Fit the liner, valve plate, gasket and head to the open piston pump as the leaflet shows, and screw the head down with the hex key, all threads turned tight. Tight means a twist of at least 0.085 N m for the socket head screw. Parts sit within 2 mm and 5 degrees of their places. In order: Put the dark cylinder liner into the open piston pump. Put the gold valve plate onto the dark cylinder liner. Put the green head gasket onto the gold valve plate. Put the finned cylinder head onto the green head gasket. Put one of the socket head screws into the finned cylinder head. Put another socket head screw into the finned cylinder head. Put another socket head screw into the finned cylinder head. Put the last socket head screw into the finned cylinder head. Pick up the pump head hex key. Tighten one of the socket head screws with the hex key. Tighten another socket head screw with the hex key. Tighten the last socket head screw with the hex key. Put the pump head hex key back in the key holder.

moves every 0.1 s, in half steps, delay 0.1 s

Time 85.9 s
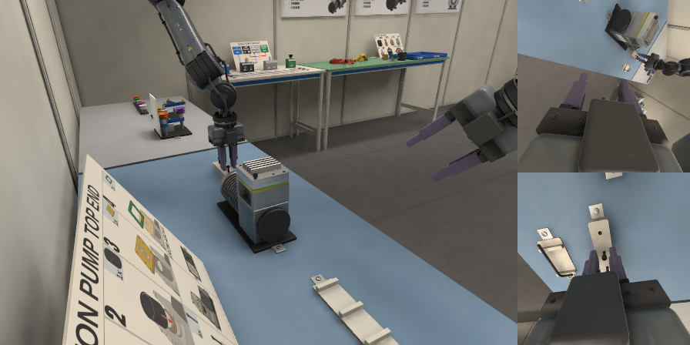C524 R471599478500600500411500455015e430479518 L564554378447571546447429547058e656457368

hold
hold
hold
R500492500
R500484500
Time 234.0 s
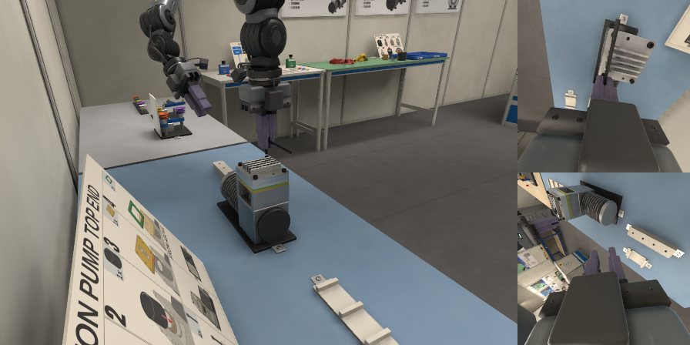C524 R459554471553571453447571547019e438456560 L499562419500600500419500442004e539450374

L500502500500386500500
L500500500500386500500
L500500500500386500500e504520499
L500500500499386498500
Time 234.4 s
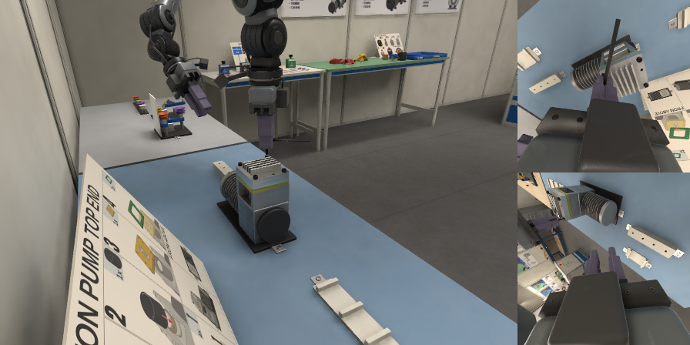C524 R459554471553571453447571547019e438456560 L499562419500600501493501400004e543459371

L499500498499386498500
L500502500500386500500e509522496
L500500500498386501500e502504499
L500500500500386500500e497496502
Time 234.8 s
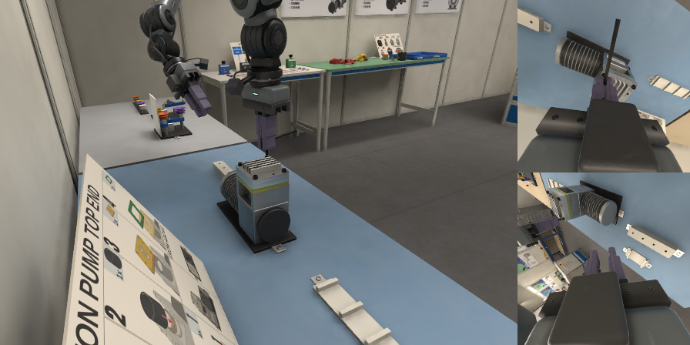C524 R459555471553571453447571547019e438456560 L499562419500600500572500430004e545463370

L500500500500386500500e498498501
L500500500500386500500e498498501
L501500502500386500500e500500500
L498500501500386500500e498500501
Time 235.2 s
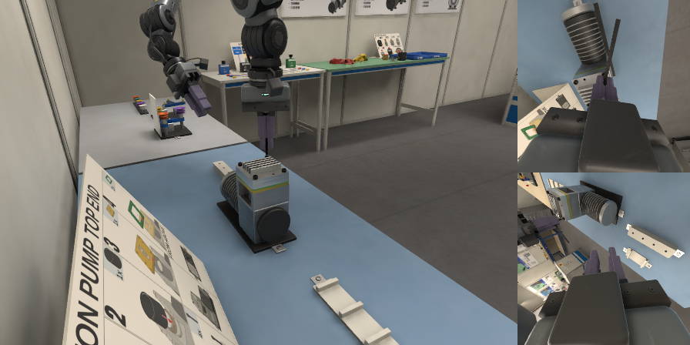C524 R459554471553571453447571547019e438456560 L499562419500600500600500510004e545463370

L500500500502386499500e502502499
L500500500502386499500e500500500
L500500500500386500500e500500500
L501500502500386500500e498500501
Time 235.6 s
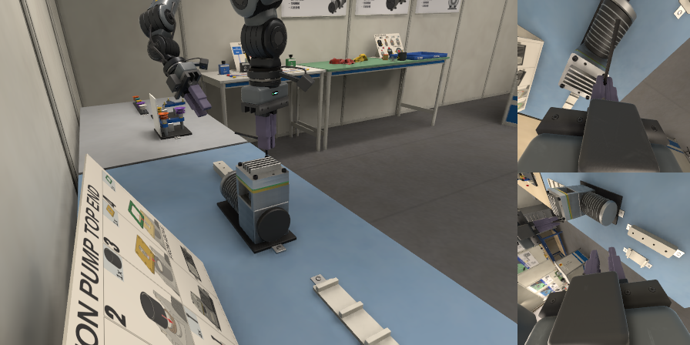C524 R459554471553571453447571547019e438456560 L499562419500600500556500583004e545463370

L501500502500386500500e502502499
L500500500500394500500
L500500500500434500500
hold
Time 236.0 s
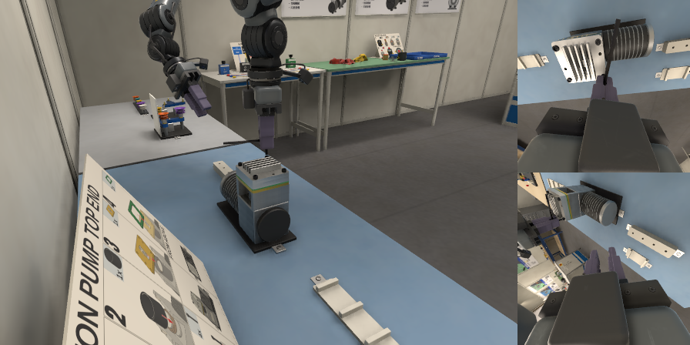C524 R459554471553571453447571547019e438456560 L499562419500600500480500598004e545465370

L499500498500496500500
hold
hold
L501502502
L503504500
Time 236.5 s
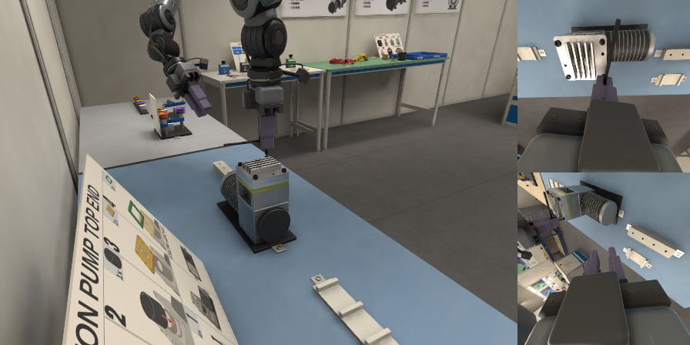C524 R459554471553571453447571547019e438456560 L499562419500600500476500597004e546466370

L502508499500502500500
L500510500500510500500
L498508501500548500500
L500504500500592500500e485470506
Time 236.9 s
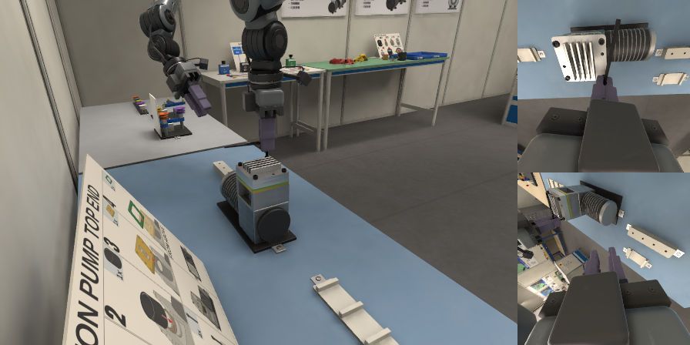C524 R459554471553571453447571547019e438456560 L499564419500600500479500598004e546466370

L500500500500612500500
L500500500500616500500
L500500500500616500500e483464510
L500500500498614501500
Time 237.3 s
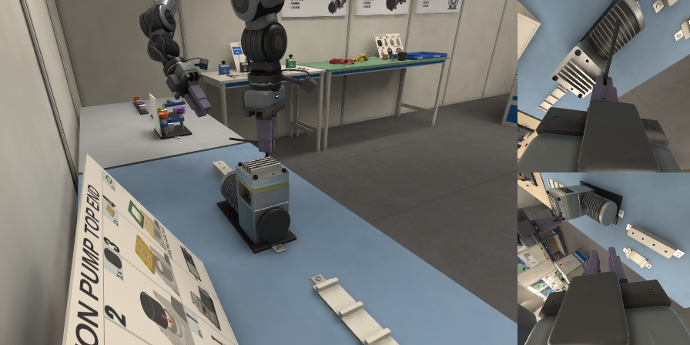C524 R459554471553571453447571547019e438456560 L499564419500600501554499584004e543460371

L500500500498614501500
L500500500500616500500e480464517
L500500500500616500500
L500500500500614500500e481460518
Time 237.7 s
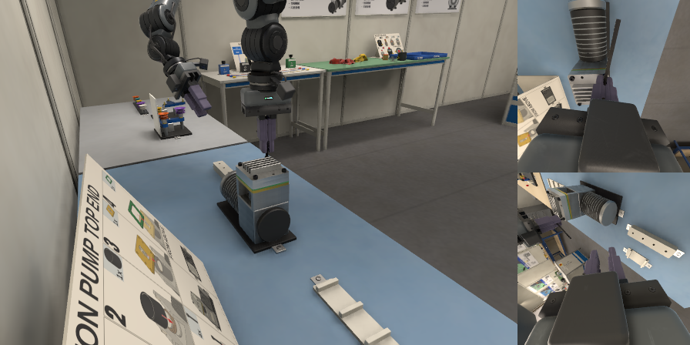C524 R459554471553570453447571547019e438456560 L499564419500600500599500512004e539452374

L500502500500614500500e484468516
L500502500500616500500e493486507
L500502500500616500500e498500501
L500502500500616500500e500504497
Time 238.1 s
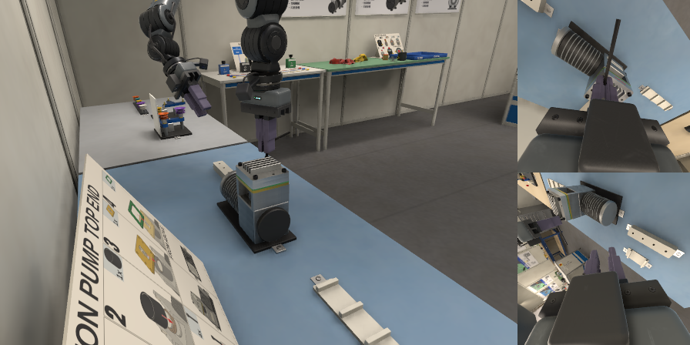C524 R459554471553571453447571547019e438456560 L499564419500600500572500431004e536445377

L500502500500616500500e498498501
L500502500500614500500e500500497
L500502500500614500500e500502497
L500502500500616500500e498498501
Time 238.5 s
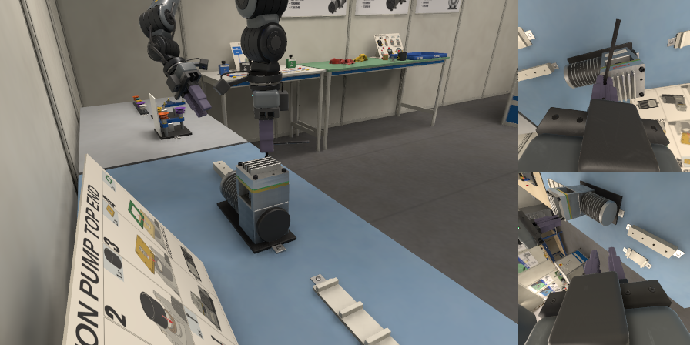C524 R459555471553571453447571547019e438456560 L499564419500600500493500400004e536446377

L500502500500616500500e500500497
L500502500500616500500e502504496
L500502500500616500500e500502500
L500502500502614499500e500498497
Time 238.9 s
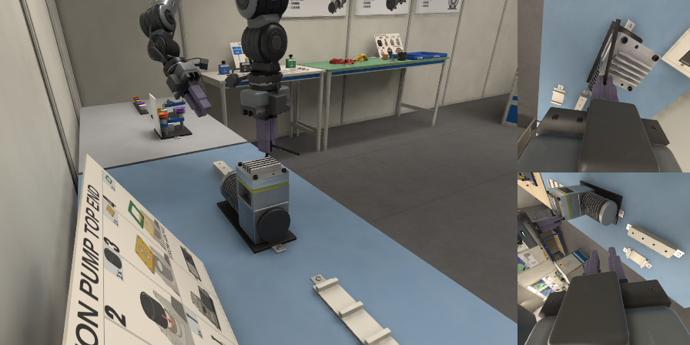C524 R459554471553571453447571547019e438456560 L499564419500600500418500442004e536446377

L500502500502614499500e495488506
L500500500500606500500
L500494500498562501500
L500486500500506500500
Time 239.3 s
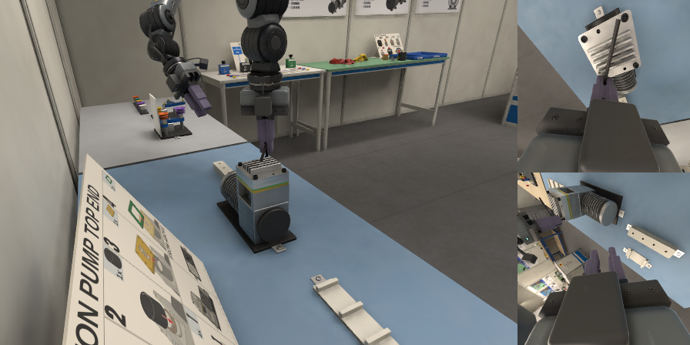C524 R459554471553570453447571547019e438456560 L499564419500600500403500523004e535443379

L500486500500448500500
L500494500500406500500
L500500500500388500500
L500500500500386500500
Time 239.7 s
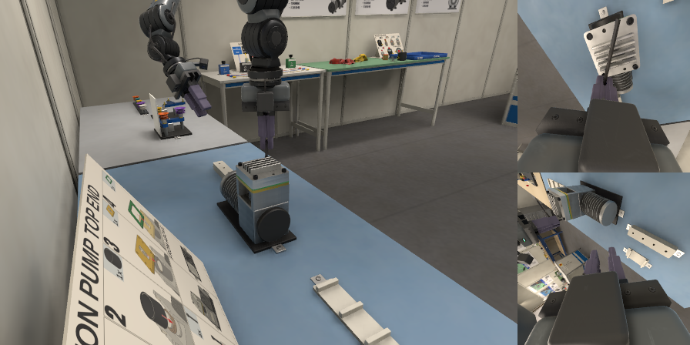C524 R459554471553570453447571547019e438456560 L499562419500600500400500504004e536444377

L500500500500386500500
L500502500500386500500
L500502500499386498500
L500500500499386498500
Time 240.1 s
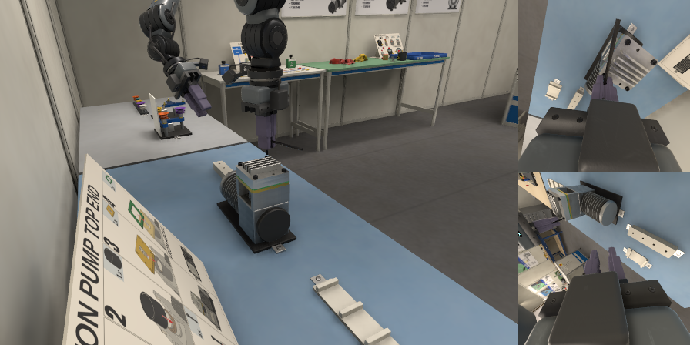C524 R459554471553571453447571547019e438456560 L499562419500600501441500419004e541453372

L497500500498386501500e509530496
L500500500498386501500e506520498
L501500502500386500500
L500500500500386500500
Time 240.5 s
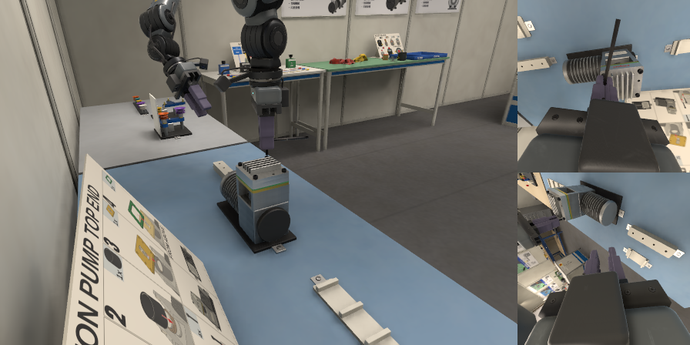C524 R459554471553571453447571547019e438455560 L499562419500600500514500401004e543460371

L500502500500386500500e506518498
L500500500500386500500e500502500
L499498498500386500500e497490500
L500500500500386500500e498500501
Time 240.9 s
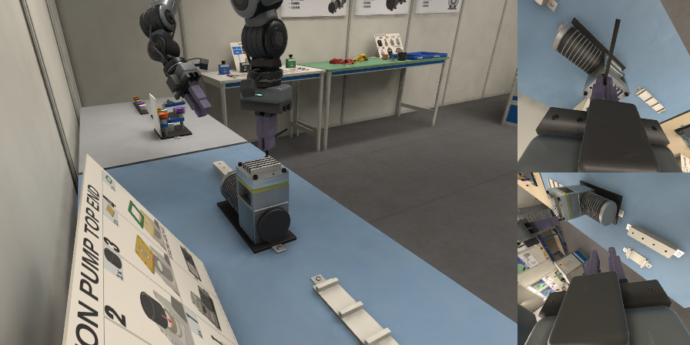C524 R459554471553571453447571547019e438456560 L499562419500600500590500456004e545464370

L501500502500386500500e498498501
L501500502500384500500e502502499
L499500498500386500500e498498501
L500502500502386499500e500506503
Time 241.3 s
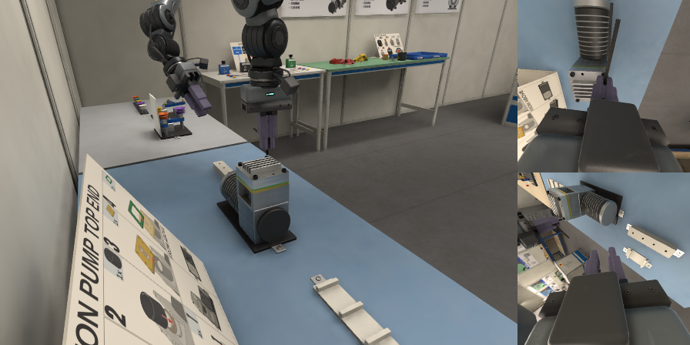C524 R459554471553571453447571547019e438456560 L499562419500600500591500541004e545463370

L498500501500386500500e498498501
L500500500500386500500e502502499
L500500500500386500500e500500500
L500500500500392500500e500502500
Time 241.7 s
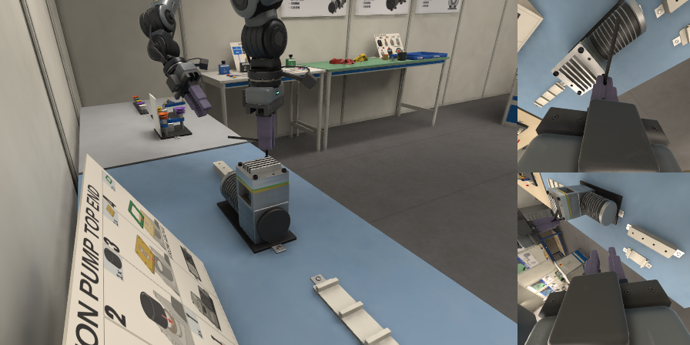C524 R459554471553571453447571547019e438456560 L499562419500600500528500596004e545463370

L500500500500434500500
L500500500500478500500
hold
L500500500
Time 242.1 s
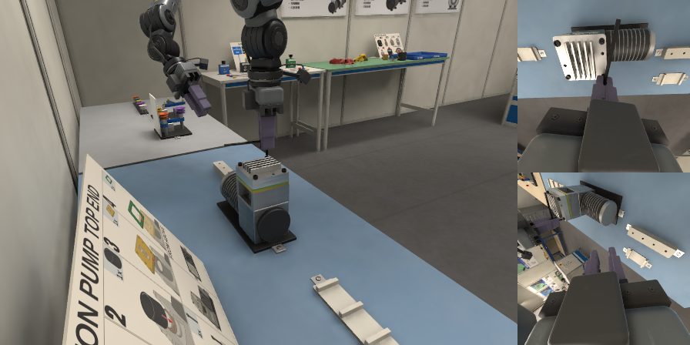C524 R459554471553571453447571547019e438456560 L499562419500600500477500597004e545464370

hold
hold
L500504500502498499500
L500508500
L500510500500508500500
